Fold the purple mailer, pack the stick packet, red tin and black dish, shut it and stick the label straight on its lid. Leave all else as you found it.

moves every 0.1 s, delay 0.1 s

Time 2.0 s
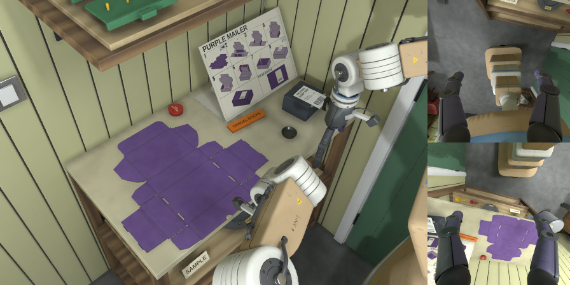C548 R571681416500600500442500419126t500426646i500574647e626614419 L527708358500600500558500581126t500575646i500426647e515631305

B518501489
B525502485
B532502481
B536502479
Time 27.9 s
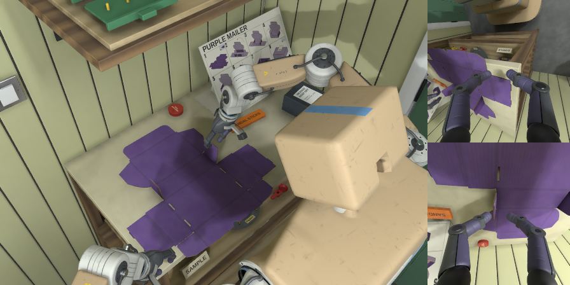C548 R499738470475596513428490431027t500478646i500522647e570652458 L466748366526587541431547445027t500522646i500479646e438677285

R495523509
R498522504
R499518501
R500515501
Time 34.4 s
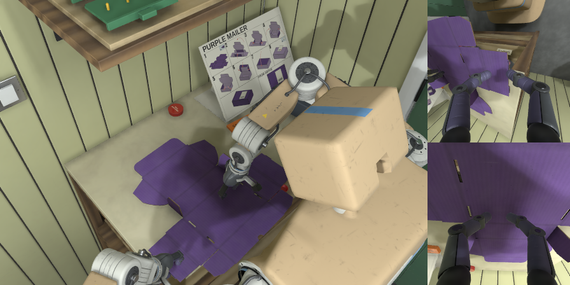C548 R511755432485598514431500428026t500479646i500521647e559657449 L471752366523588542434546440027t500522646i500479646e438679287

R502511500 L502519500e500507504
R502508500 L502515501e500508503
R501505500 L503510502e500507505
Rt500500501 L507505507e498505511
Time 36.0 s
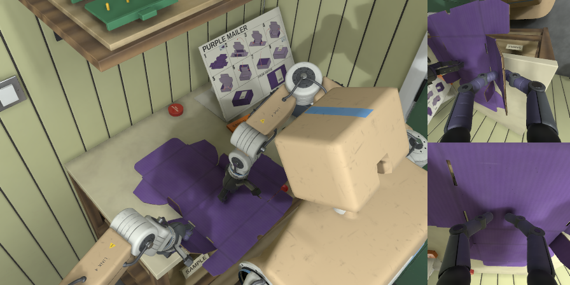C548 R511758432485598515431501427021t500481645i500519645e557660449 L479740383523588542435546440007t500514645i500491644e435673307

Rt500490503 L515479527t500509501
Rt500490504i500508503 L517483527e506485532
Rt500489504i500508503 L519487527
L522492526501500499500t500499500
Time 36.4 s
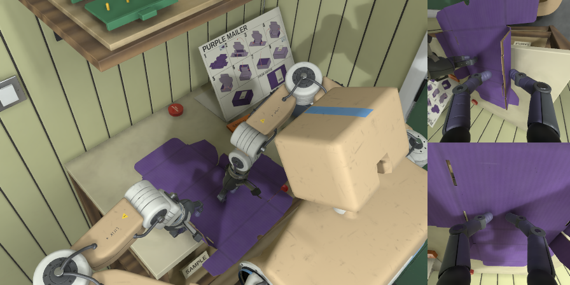C548 R511758432485598515431501427023t500481646i500521646e557660449 L485732394523588542435546440031t500526647i500479646e436667321

Rt500489503 L524497525502500498500t500497500
Rt500488503 L521499521t500496500
Ri500508502 L516497515502500499500
Rt500488503 L507486506501500500500t500497499
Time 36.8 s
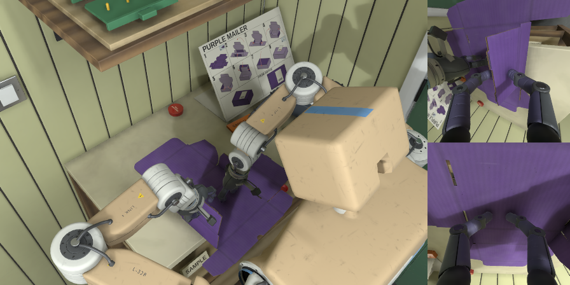C548 R511758432485598515431500427024t500480646i500521646e557660449 L493731404525587543435548441029t500524647i500479647e440666334

Rt500487503 L498475497499500502500t500497499
Rt500487503 L487471485
Rt500487503 L480472477499500501500
Rt500486503 L485483483
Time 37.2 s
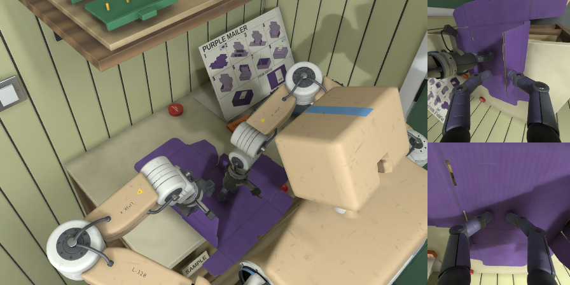C548 R511758432485598515431500427025t500480646i500521646e557660449 L490722401523587543435547441026t500522646i500479647e440660332

Lt500499500
L501499500
L502499500t500501500
R504503502 L502500500499500501500t500501500
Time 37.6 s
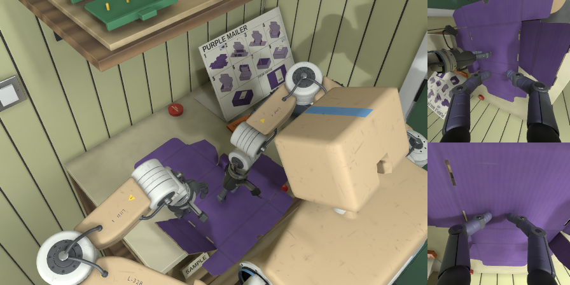C548 R511758432485598514431500427027t500479646i500522646e557660449 L488719398523587543435547441025t500521646i500479647e439658327

R507489504 L504508505497499504500
R512475506i500505502 L507517512495498507500
R519472509498500502500t500503499i500497500 L511526518492498510500e522493546
R528479512495499504500t500510498i500494499 L513532521490498513500e533488555
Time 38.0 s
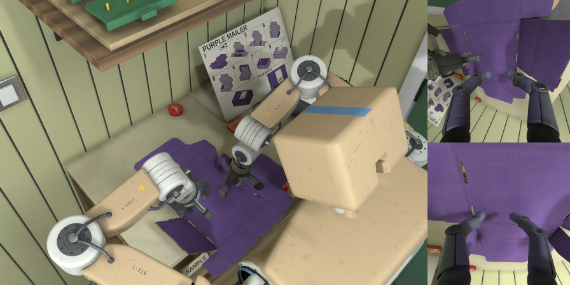C548 R514752434485598514431500427044t500467649i500528648e560657451 L489725401517591538433539437026t500522646i500479647e441658334

R542487519489498508500t500510498i500494498 L514536524489497515500e542493560
R555493525484497511500e596507551 L514538524489497515500e549499558
R563496528481496513500e618515542 L512536522491497514500e551503549
R563496526481496514500e625525521 L510532517493498512500e545508538
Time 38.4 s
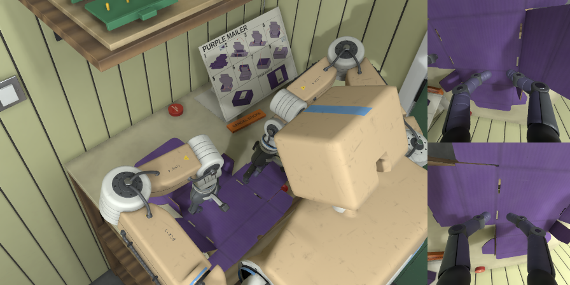C548 R532748442472596496435478427027t500477646i500522647e587654468 L494741411497597522430514430026t500522646i500479647e458655358

R560497525484497511500e611527501 L507527512495499509500
R557500524488498508500 L504524507496499506500
R544506520494499504500 L501519503
R532514515498499501500 L499516500
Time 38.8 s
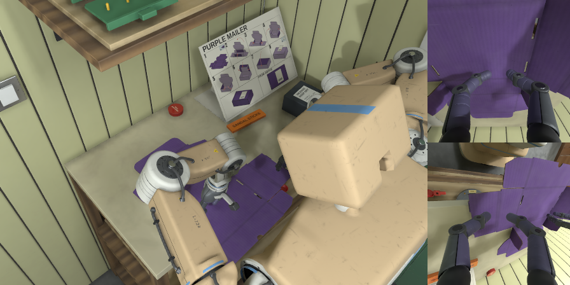C548 R557747453458588476443454432027t500478646i500521647e634664471 L496752416485598514430500428026t500522646i500479647e473659370

R519521509 L499513499
R508525503 L500511498
R502524499e495514504 L500509498
R499519498 L500507499
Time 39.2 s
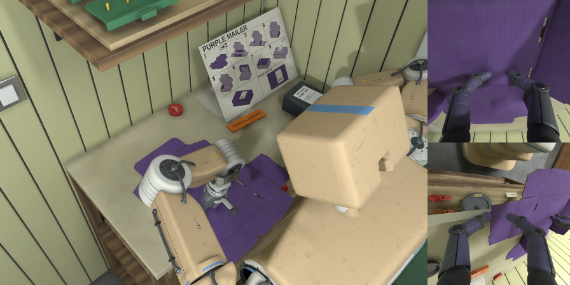C548 R563757456459587475443454432027t500478646i500521647e642670468 L496758416485598514430500428026t500522646i500479646e474664372

R495511494 L500506499
R491504491
R487499488 L500506498i500499501
R486497488 Lt500499501
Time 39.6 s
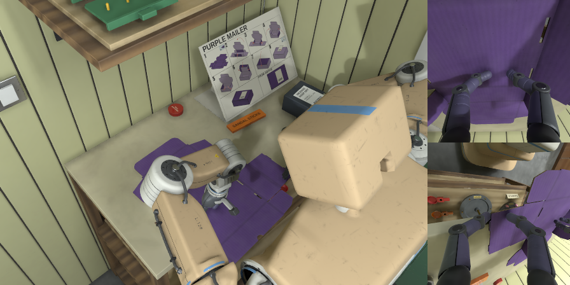C548 R561761454459588475443454432027t500477646i500521646e639673469 L496758417485598514430500428026t500522645i500480646e475664372

R488490490t500502499
R489480495t500504499
R488472498t500504499 Li500498502
R487470498t500503499
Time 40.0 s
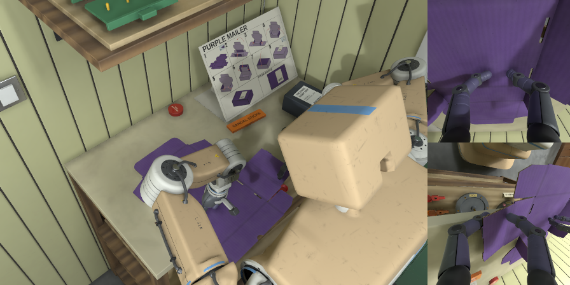C548 R556756451459588475443454432027t500477646i500521646e635672471 L496758416485598514430500428026t500522646i500479646e475664372

R483469498
R481471497 Lt500499501
R477471495e481482504
R475473493t500501500e476482503
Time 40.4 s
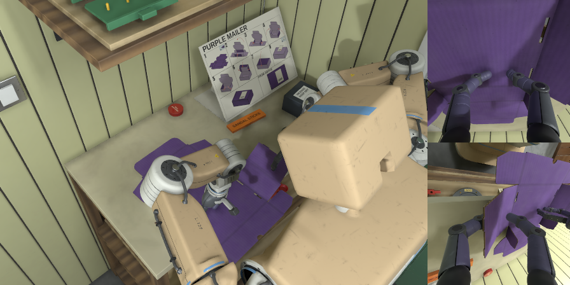C548 R549744450459588475443454432026t500479646i500521646e631667472 L496758416485598514430500428026t500522646i500479646e475664372

R472476491e474484503
R470477488e471485502 Li500498502
R470481486
R471485484 Li500497502
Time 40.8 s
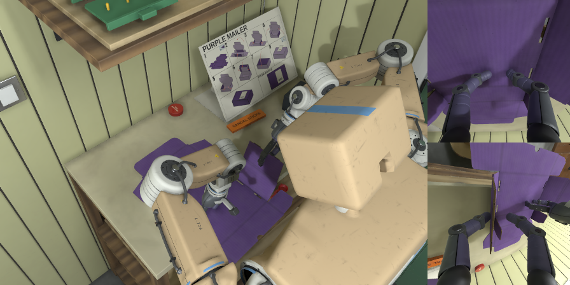C548 R537734447459588475443454432026t500478646i500521646e620659473 L496758416485598514430500428026t500522646i500479647e475664372

R472490480499500501500
R474494476498500502500
R478498477498500502500t500501500
R482498481499500502500
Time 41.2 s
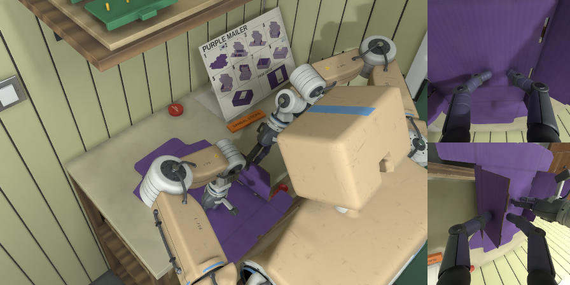C548 R526731438458587474444452433026t500479646i500521646e607657473 L496758416485598514430500428026t500522646i500479647e475664372

R490490488500500501500
R499479498502500499500t500501500e498483495
R511473510 Li500496501
R521471520501500499500
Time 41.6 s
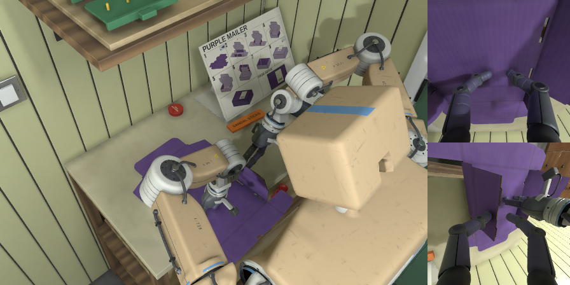C548 R523726435458587475444453432026t500479646i500521646e603654471 L496758416485598514430500428026t500522646i500479647e475664372

R519478518
R510490509
Rt500499500
hold
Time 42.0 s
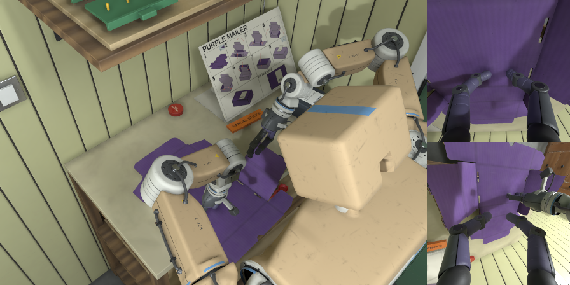C548 R529719442458587475444453432025t500479646i500521646e612650471 L496758416484598514431499428026t500521646i500479646e475664372

R500499498
Li500497502
R498500501502501499500 L500502499t500501500
R493504507507502498500 L498489499
R488509513514503496500 L494473499501500500500
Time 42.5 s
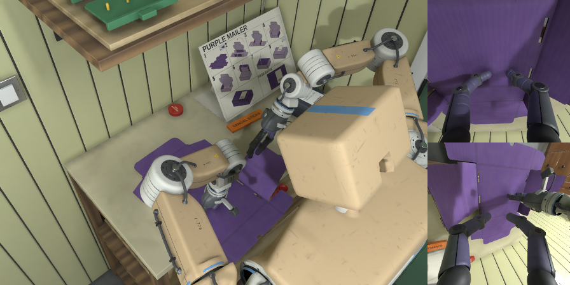C548 R529719442459588476443454432026t500478646i500521646e611650471 L496758416485598514430499428026t500521646i500479646e475664372

R484513518519504495500 L486463497503500501500i500500499
R481516520522505495500 L477461495506501501500i500502499e481468480
R480519522521505495500 L463464493510502501500
R480521521517504495500e458500488 L455470492512502502500
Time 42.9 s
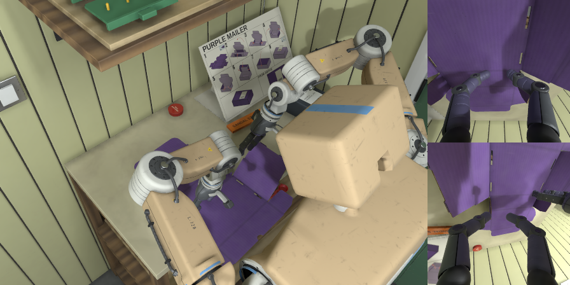C548 R523725450464593499437475426026t500478646i500521646e597646468 L490745416484597519430502429028t500522646i500477647e470655367

R481524517510502497500e467508492 L458484495509501501500
R483525512505501499500 L467498499504500501500
R485527508 L478509503
R487528505 L485515504
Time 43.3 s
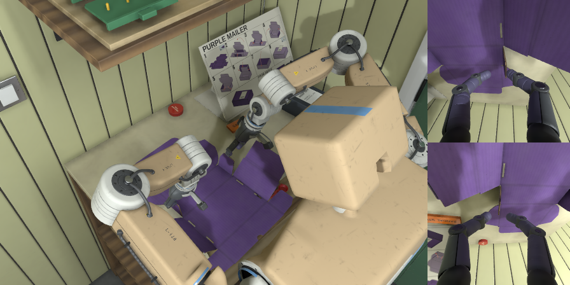C548 R515735458469594515434490426026t500478646i500521646e584648464 L473738415483594531429510431028t500522646i500478647e457650354

R491526502 L491520503
R495523501 L495521501
R498520500 L498520501501500500500
R499515500 L500516501
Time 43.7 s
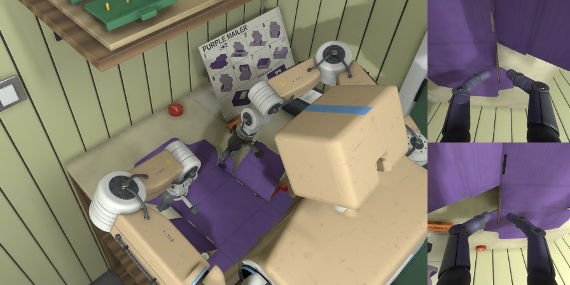C548 R510746460469594516434491426026t500478646i500521646e578656464 L468746416483594530429509430028t500522646i500478647e455656355

R500508500 L500509500
hold
hold
hold
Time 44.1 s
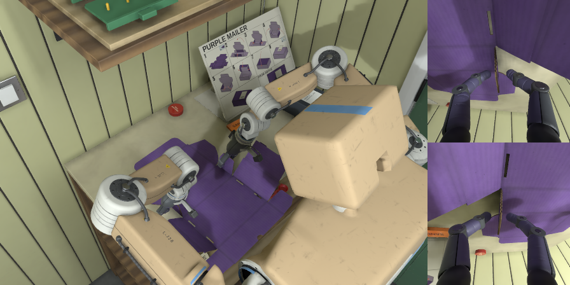C548 R510751460469594516434490426026t500478646i500521646e577659465 L468751417483593531429510431028t500522646i500478647e454659355

hold
L501499498
R500498498
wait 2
R500499499
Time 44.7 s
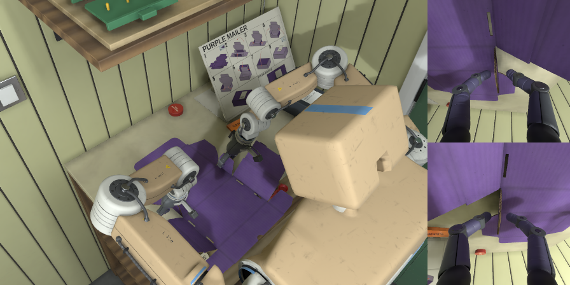C548 R510751460468594516434490426026t500478646i500521646e577659465 L468751417483593531429510431028t500522646i500478647e454659355

hold
Rt500505500i500495500 Lt500495500i500506500
hold
Rt500505500i500495500 Lt500495500i500506500
Rt500505500i500495500 Lt500495500i500506500
Rt500505500i500495500 Lt500495500i500506500
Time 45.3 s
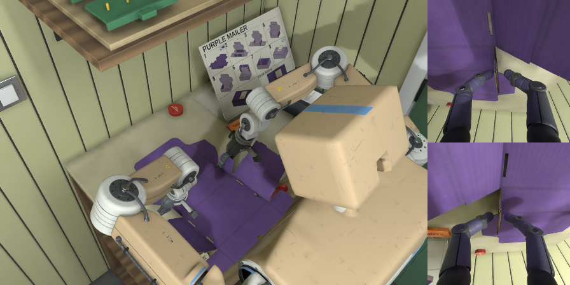C548 R510751460468594516434490426017t500483646i500517646e577659465 L468751417483593531429510431017t500517646i500483647e454659355

Rt500505500i500495500 Lt500495500i500506499
Rt500505500i500495500 Lt500495500i500507499
Rt500505500i500495500 Lt500495500i500506500
Rt500505500i500495500 Lt500495500i500505500
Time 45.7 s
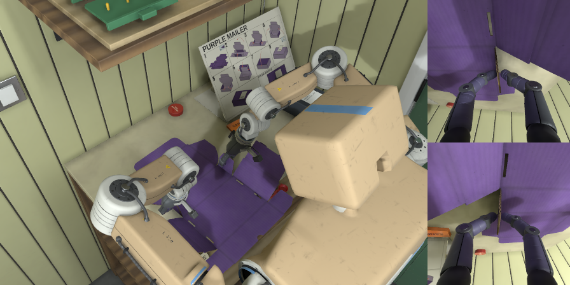C548 R510751460468594516434490426005t500489646i500511647e577659465 L468751417483593531429510431004t500511646i500490647e454659355

Rt500504500i500495500 Lt500498499i500502499
Rt500502498i500496498 Lt500496497i500507496
Rt500505497i500492496 L500499499t500493496i500512494
Rt500509495i500487493 Lt500492496i500513494
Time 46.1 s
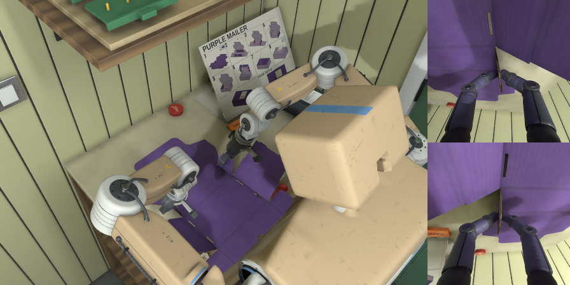C548 R510751460468594516434490426000t500492647i500509647e577659465 L468751417483593531429510431000t500509646i500492647e454659355

hold
R499498500 L499498500
R494498506 L493498506500501500500t500492497
R489499511500501500500 L487499513
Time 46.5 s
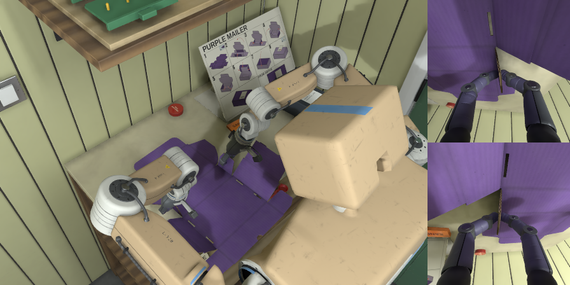C548 R509751460468594516434490426000t500493646i500507646e577659465 L467751417483593531429510431000t500508646i500493646e454660355

R485499515500502500500 L483499517500501500500
R484499517e488502493 L481499519500502500500e505502506
R484498517500501500500 L481498519
R485498516501502501500 L482498518501502501500
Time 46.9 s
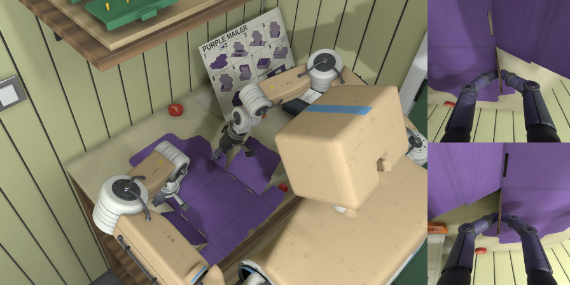C548 R503751467469594516432490427000t500493646i500507646e573660463 L461751424484594531427510432000t500508646i500493646e455661357

R485498515 L483498517
R485498515500501500500 L483498517
R484498516500501500500 L482499518500501500500
R484499517501502500500 L481499519500502500500
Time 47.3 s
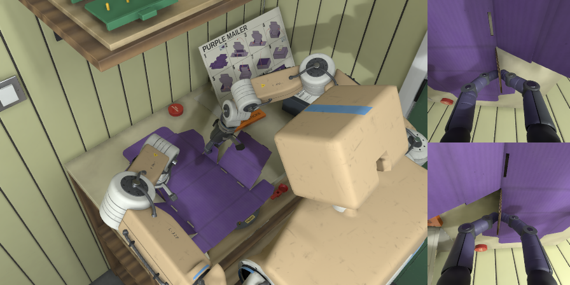C548 R496751474469594517431490428000t500493646i500507646e568662460 L453751432484594531426510433000t500508646i500493646e458662360

R485499516 L483498517
R488498512 L487498513501501501500
R495498506500501501500 L494498506
L499498501
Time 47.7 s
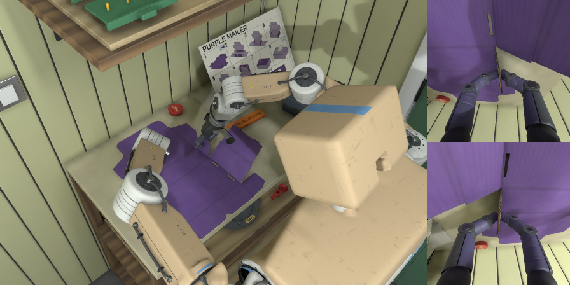C548 R490751481470594518430491429000t500493646i500507646e562666455 L445751439485594531425510435000t500508646i500493646e463666365

hold
hold
hold
hold
R502499498
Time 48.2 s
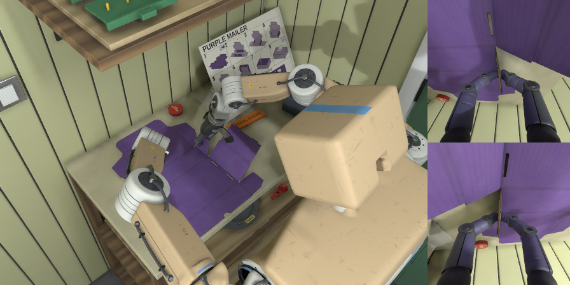C548 R489751481469593518429490430000t500493646i500507646e562666455 L445751440484593532424510435000t500508646i500493646e464667366

L501498497
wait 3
Rt500505498i500492497 Lt500495498i500508497
Rt500501499i500498499 Lt500499499i500502499
Rt500498500i500501500 Lt500502500i500499500
Rt500497500i500503500 Lt500503500i500497500
